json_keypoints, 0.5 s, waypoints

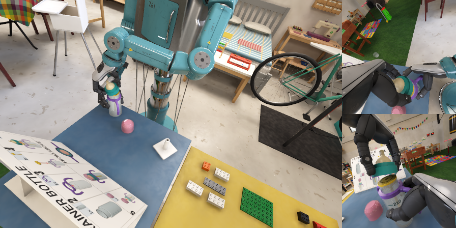R 427 64 68, 19 86 -48, 98 -20 4, 51, tips 16 11 124, 21 76 125, 5 77 125. L 434 62 161, -35 6 -93, -84 42 35, 50, tips 16 -13 125, 21 -78 125, 4 -78 125. Base. Camera 742 554 613, -62 -35 -71, -64 75 19
{"right": {"points": [404.2, -38.6, 125.6, 392.8, 71.2, 66.8, 462.0, 57.3, 69.9], "thumb": [16.5, 10.8, 124.4], "index": [21.3, 76.1, 125.3], "middle": [4.5, 76.9, 124.8]}, "left": {"points": [476.7, 54.2, 273.1, 405.0, 76.5, 173.1, 463.8, 47.3, 148.9], "thumb": [15.9, -13.0, 124.5], "index": [20.5, -77.8, 125.4], "middle": [4.2, -77.9, 125.0]}, "base": [0.0, 0.0, 0.000]}

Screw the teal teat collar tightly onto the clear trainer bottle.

{"right": {"points": [403.3, -38.8, 121.9, 399.5, 69.0, 62.5, 453.7, 58.1, 65.1], "thumb": [12.6, 47.8, 115.4], "index": [20.0, 53.0, 119.7], "middle": [5.0, 62.4, 121.1]}, "left": {"points": [470.1, 56.4, 264.0, 405.6, 75.0, 160.9, 451.7, 52.3, 142.4], "thumb": [18.8, -50.8, 114.5], "index": [19.6, -54.3, 120.2], "middle": [4.6, -66.4, 122.0]}}
